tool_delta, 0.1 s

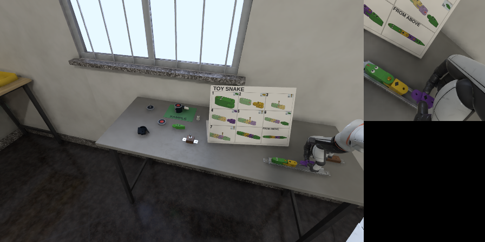R 569 647 486, -1 99 -14, 28 13 95, 6, tips 25 46 154, 25 83 157, 9 64 89, -15 60 80, -31 59 73. Base. Camera 678, 0 63 78, 100 0 0

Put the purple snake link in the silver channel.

R501500503500500500494t501506497i501493497m500499500r500500500l501500500 B500500500
